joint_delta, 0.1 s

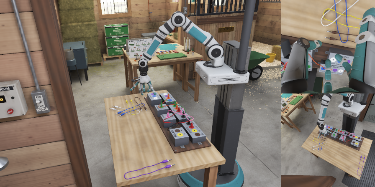R joints 8 43 103 0 35 113, 586 -70 168, -1 0 -100, -52 -86 0, 52, tips 0 -42 147, 112 -36 130, 18 24 147, -18 24 147, -112 -37 129. Torso joints 882. Base. Camera 627 1520 891, 0 -91 -42, -100 3 -5

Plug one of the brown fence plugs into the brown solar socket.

R505535468497493588486t500512500i501499499m496495500r504495500l500500500
